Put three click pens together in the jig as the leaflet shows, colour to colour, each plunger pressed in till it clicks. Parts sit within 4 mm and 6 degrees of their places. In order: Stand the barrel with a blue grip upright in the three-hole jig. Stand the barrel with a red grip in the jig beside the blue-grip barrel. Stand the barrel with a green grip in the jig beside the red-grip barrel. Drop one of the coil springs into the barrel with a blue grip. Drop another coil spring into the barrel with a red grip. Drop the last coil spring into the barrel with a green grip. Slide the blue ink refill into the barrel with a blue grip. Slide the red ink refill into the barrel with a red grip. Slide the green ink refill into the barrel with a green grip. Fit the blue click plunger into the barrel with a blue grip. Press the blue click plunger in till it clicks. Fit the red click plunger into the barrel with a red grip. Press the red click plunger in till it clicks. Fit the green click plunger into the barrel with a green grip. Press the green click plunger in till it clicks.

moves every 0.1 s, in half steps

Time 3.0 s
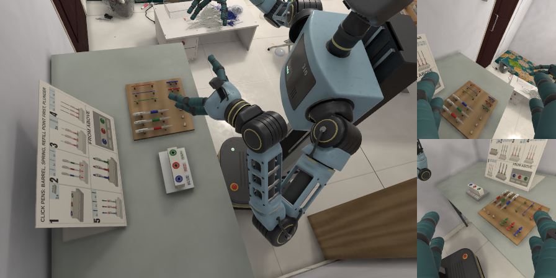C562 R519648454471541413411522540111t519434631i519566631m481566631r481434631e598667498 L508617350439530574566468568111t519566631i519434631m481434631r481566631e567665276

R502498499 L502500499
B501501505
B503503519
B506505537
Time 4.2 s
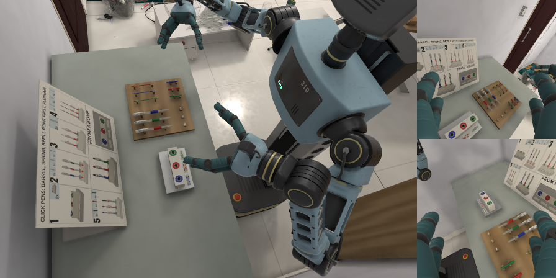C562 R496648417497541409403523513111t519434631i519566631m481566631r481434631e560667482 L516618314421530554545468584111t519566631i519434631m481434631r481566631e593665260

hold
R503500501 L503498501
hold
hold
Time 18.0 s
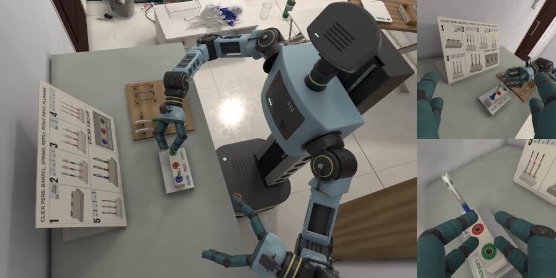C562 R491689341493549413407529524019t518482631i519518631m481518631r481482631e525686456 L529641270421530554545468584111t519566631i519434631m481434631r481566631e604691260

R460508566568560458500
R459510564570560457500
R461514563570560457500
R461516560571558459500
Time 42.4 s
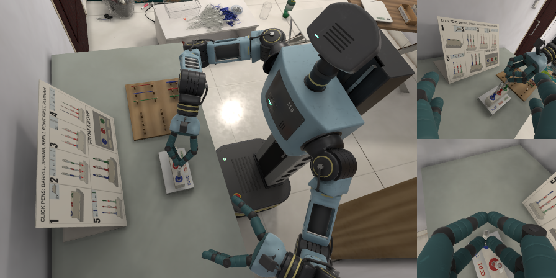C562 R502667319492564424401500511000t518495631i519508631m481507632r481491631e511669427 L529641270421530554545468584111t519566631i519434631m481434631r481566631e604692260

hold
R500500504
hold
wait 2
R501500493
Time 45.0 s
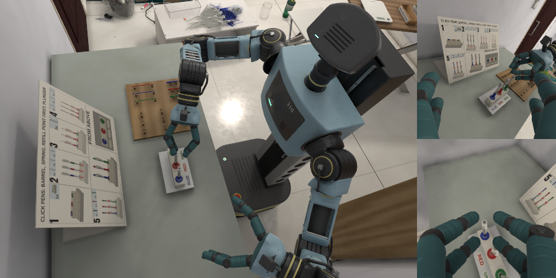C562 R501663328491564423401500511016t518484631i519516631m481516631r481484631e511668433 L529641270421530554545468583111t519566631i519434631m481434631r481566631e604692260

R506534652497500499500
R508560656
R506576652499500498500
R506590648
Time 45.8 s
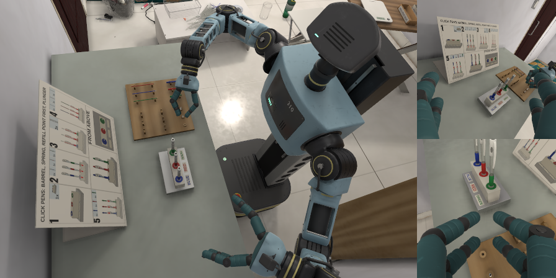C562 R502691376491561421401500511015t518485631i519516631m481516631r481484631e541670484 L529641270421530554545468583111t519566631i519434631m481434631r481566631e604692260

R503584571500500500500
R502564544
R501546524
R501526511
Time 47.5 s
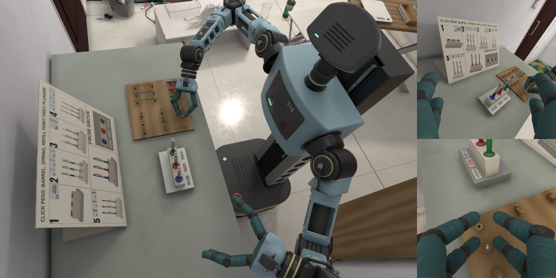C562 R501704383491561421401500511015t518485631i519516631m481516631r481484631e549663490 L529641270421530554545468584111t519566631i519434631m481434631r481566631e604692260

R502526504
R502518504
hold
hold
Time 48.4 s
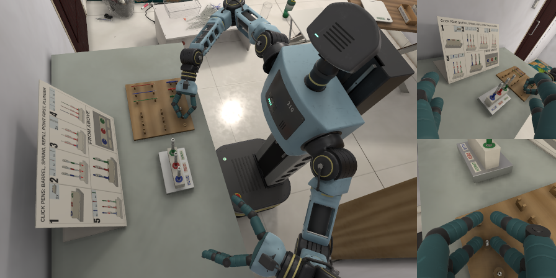C562 R502707384491561421401500511006t518489631i519512631m481512631r481488631e549664490 L529641270421530554545468584111t519566631i519434631m481434631r481566631e604692260

Rt500505500i500495500m500495500r500505500
Rt500505500i500495500m500495500r500505500
Rt500504500i500495500m500499500r500503500
R502494499t500502499i500497499m500496498r500504498
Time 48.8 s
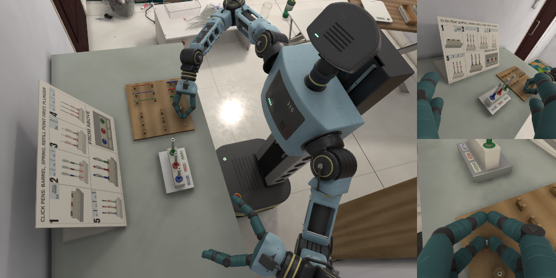C562 R501707384491561421401500511000t518494632i519508631m481509632r481491632e549664490 L529641270421530554545468584111t519566631i519434631m481434631r481566631e604692260

R502486499t500504498i500494497m500493497r500507497
R502478499t500502498i500496497m500494497r500505497
R500472500
R501458497
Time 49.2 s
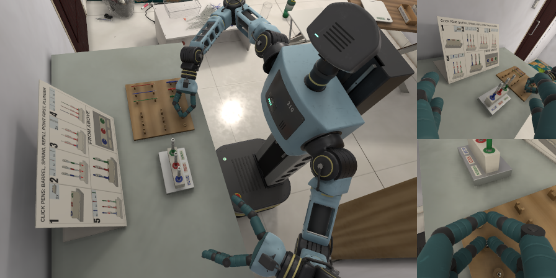C562 R501704384491561421401500512000t518494631i519507631m481508631r481492631e549663490 L529641270421530554545468584111t519566631i519434631m481434631r481566631e604692260

R502440490502498499500
R499414471r500505498
R498392449
R494382420
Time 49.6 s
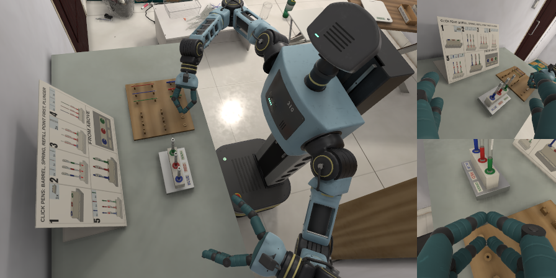C562 R501691379492562422401501511000t518494631i519507630m481508631r481491631e545666487 L529641270421530554545468584111t519566631i519434631m481434631r481566631e604692260

R493382395
R491390374
R492402362
R493418355
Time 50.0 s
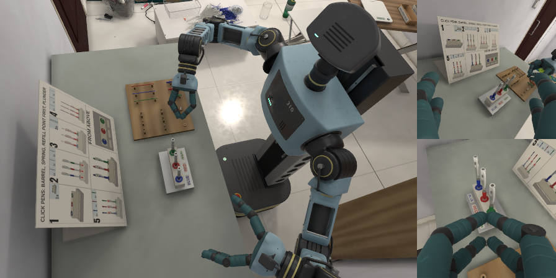C562 R500672360493562422401501510000t518494631i519507630m481508631r481491631e525674466 L528641270421530553545468584111t519566631i519434631m481434631r481566631e604691260

R493436355
R494462370
R496486392
R497508429
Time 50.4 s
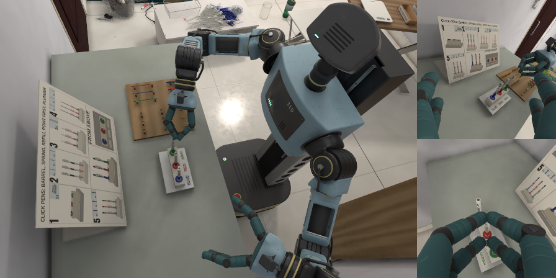C562 R499664336493563423401501510000t518494631i519507630m481508631r481491631e513671443 L529641270421530554545468584111t519566631i519434631m481434631r481566631e604691260

R500518462
R500518487496500502500
hold
hold
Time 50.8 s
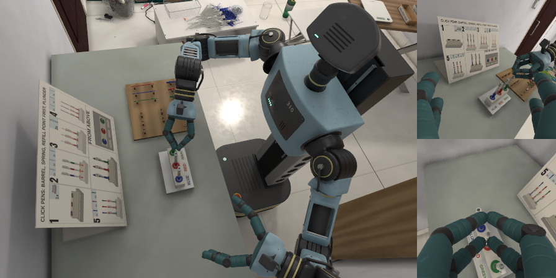C562 R499667331492562422401500510000t518494631i519507630m481508631r481491631e513672439 L529641270421530554545468584111t519566631i519434631m481434631r481566631e604692260

hold
R501500502
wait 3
R500498504
hold
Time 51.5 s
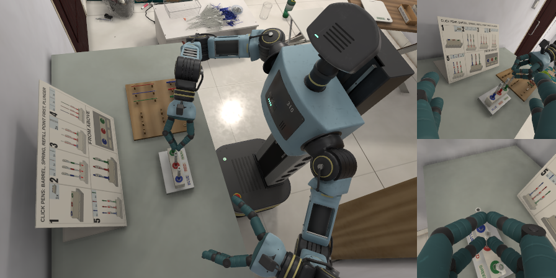C562 R499667331492562422401500510000t518494631i519507630m481508631r481491631e513672439 L529641270421530554545468584111t519566631i519434631m481434631r481566631e604692260

hold
hold
hold
R501500493
R499502485498502501500
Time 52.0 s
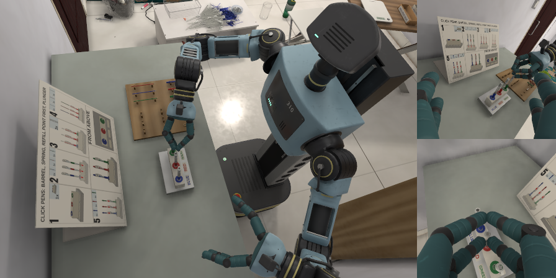C562 R499667330492562422401500510000t518494631i519507630m481508631r481491631e513672439 L529641270421530554545468584111t519566631i519434631m481434631r481566631e604692260

R495504478i500497499
R495506478
R496508484
R499512494
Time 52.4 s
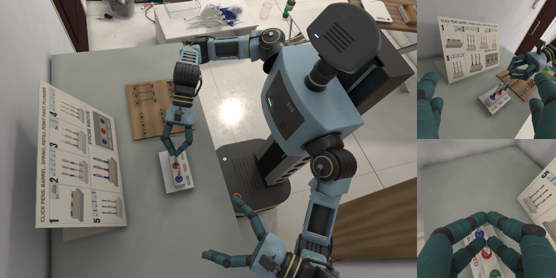C562 R498668327491561421401500511000t518494631i519507630m481508631r481491631e513672436 L529641270421530554545468584111t519566631i519434631m481434631r481566631e604692260

R500514500
R501514502
hold
hold
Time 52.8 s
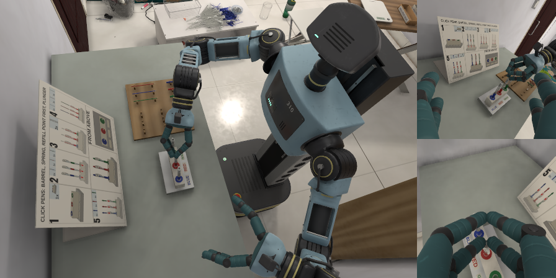C562 R498670326491561421401500511000t518494631i519507630m481508631r481491631e513673436 L529641270421530554545468584111t519566631i519434631m481434631r481566631e604692260

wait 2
R502498504i500497499m500496499r500504499
R502496504t500497500i500502500m500501499r500499499
R503490505t500492500i500506500m500506500r500495500
R503482510t500491500i500508500m500507500r500493500
R504470521m500506500
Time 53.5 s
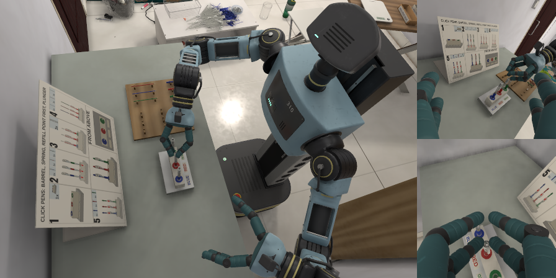C562 R498669327491561421401500511007t518488631i519512630m481512631r481488631e513673436 L529641270421530554545468584111t519566631i519434631m481434631r481566631e604692260

R505462536
R505468567
R507484596
R508514624497500499500
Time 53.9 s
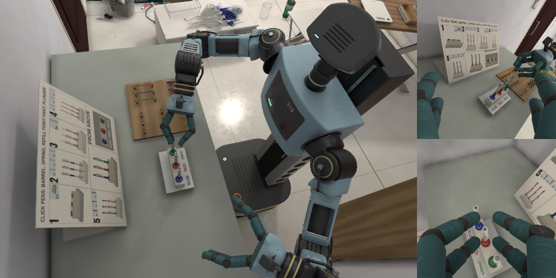C562 R498664336491561421401500511014t518485631i519515631m481516631r481484631e514671444 L529641270421530554545468583111t519566631i519434631m481434631r481566631e604692260

R509542639
R507566645
R506580643500498500500
R508590638500498500500
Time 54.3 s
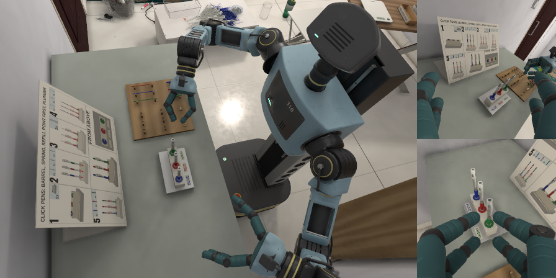C562 R498673360491559420401500512014t518485631i519516631m481516631r481484631e527675469 L529641270421530554545468583111t519566631i519434631m481434631r481566631e604692260

R508596633
R506600625500500500500
R506598616
R505588597500500500500
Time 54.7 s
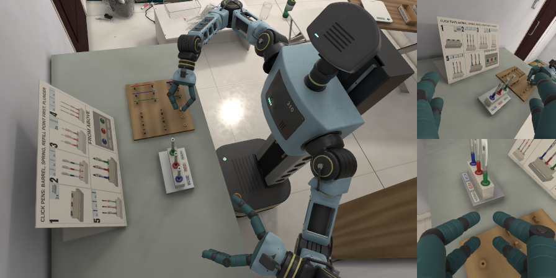C562 R499690382491558419401500512014t518485631i519516631m481516631r481484631e547664489 L529641270421530554545468583111t519566631i519434631m481434631r481566631e604692260

R505574574
R502556551
R501540533
R502522517
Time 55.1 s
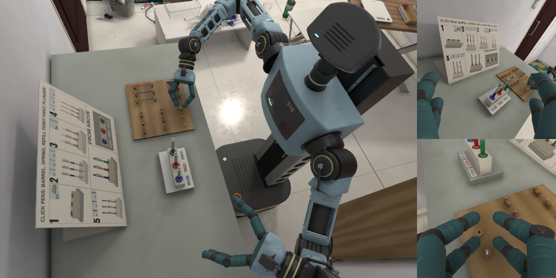C562 R499701392491558419401500512014t518485631i519516631m481516631r481484631e553651493 L529641270421530554545468584111t519566631i519434631m481434631r481566631e604692260

R504510507
hold
hold
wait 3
R502498499
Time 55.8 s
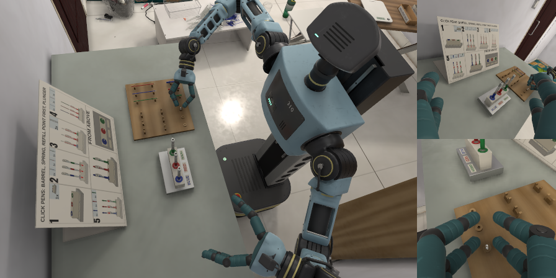C562 R499702393491559420401500511014t518485631i519516631m481516631r481484631e553650493 L529641270421530554545468584111t519566631i519434631m481434631r481566631e604692260

hold
hold
hold
R504508503
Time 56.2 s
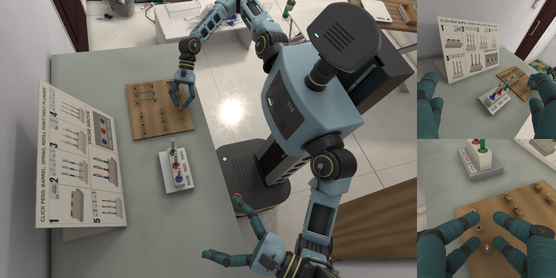C562 R499702393491559420401500511014t518485631i519516631m481516631r481484631e553651493 L529641270421530554545468584111t519566631i519434631m481434631r481566631e604692260

R504518503500498500500
R502526504
R501528502
R501520502
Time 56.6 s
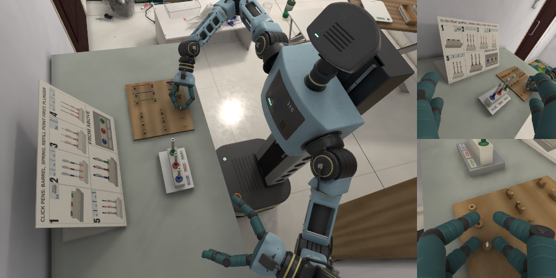C562 R499706393492559419401500511014t518485631i519516631m481516631r481484631e553653493 L529641270421530554545468584111t519566631i519434631m481434631r481566631e604692260

hold
hold
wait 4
R502498504
hold
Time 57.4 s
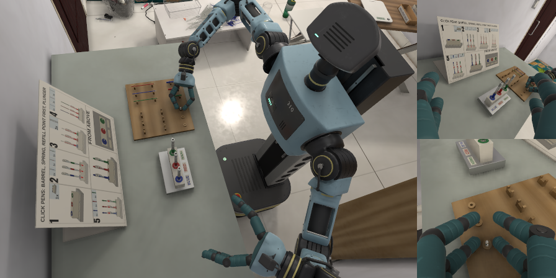C562 R499707393492559420401500511014t518485631i519516631m481516631r481484631e553654493 L529641270421530554545468584111t519566631i519434631m481434631r481566631e604692260

hold
hold
Rt500504500i500496500m500496500r500505500
hold
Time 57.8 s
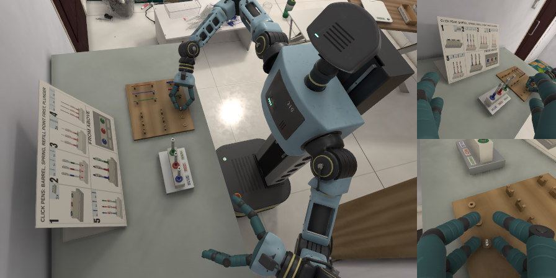C562 R499707393492559420401500511011t518486631i519514631m481514631r481486631e553653493 L529641270421530554545468584111t519566631i519434631m481434631r481566631e604692260

Rm500496500
Rt500504500i500496500m500496500r500505500
Rt500504500i500496500m500496500r500505500
Rm500496500r500505500
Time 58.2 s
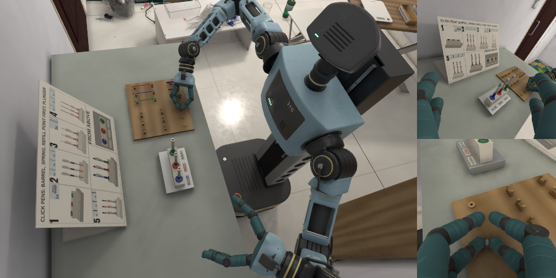C562 R499707393492559420401500511002t518491631i519510631m481510631r481491631e553653493 L529641270421530554545468584111t519566631i519434631m481434631r481566631e604692260

Rt500504500i500496500m500496500r500505500
Rt500504501i500496501m500501500r500500499
Rm500501500r500500499
R502494499t500500499i500499500m500497499r500504499
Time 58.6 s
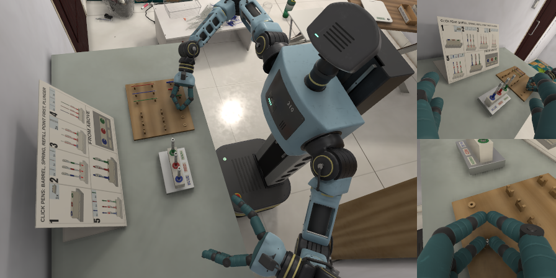C562 R499707394492559420401500511000t518494632i519508632m481511631r481491631e553653493 L529641270421530554545468584111t519566631i519434631m481434631r481566631e604692260

R502486499t500502498i500496497m500493498r500507498
R502478499r500507498
R502472495t500503498i500494497m500492497r500508497
R499462480t500502499i500496498m500495498r500505498
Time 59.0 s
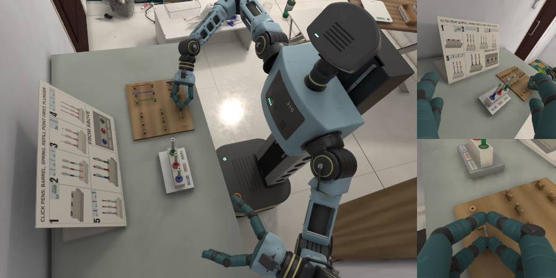C562 R499703393492559420401500511000t518494630i519507630m481507631r481495631e553652493 L529641270421530554545468584111t519566631i519434631m481434631r481566631e604692260

R497446459
R496428430
R492410405
R487398383
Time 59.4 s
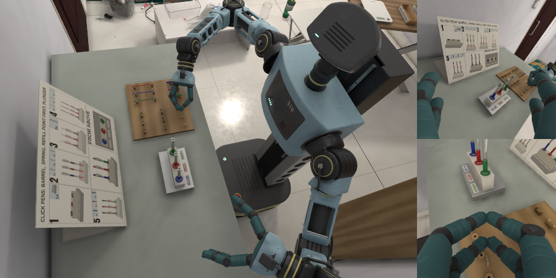C562 R498691380492559420401501510000t518494630i519507630m481507631r481495631e548665489 L529641270421530554545468584111t519566631i519434631m481434631r481566631e604691260

R485392370
R487394362i500497499m500496498r500504498
R490400363
R493414378
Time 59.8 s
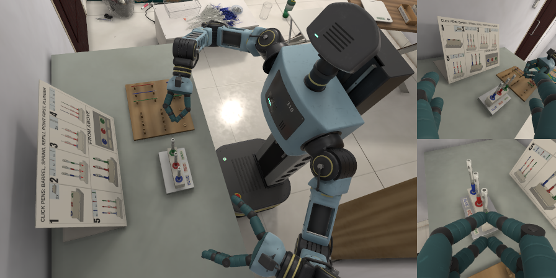C562 R496673357492559420401501510000t518494630i519507630m481508631r481495631e527677467 L529641270421530553545468584111t519566631i519434631m481434631r481566631e604691260

R494432397498502501500
R496458428
R499478454
R500492478r500503498
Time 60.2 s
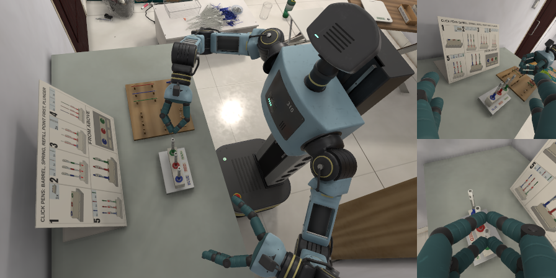C562 R495666344491559420401500511000t518494630i519507631m481508631r481495631e517675451 L529641270421530554545468584111t519566631i519434631m481434631r481566631e604692260

hold
Rm500497498
hold
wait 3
R500500504
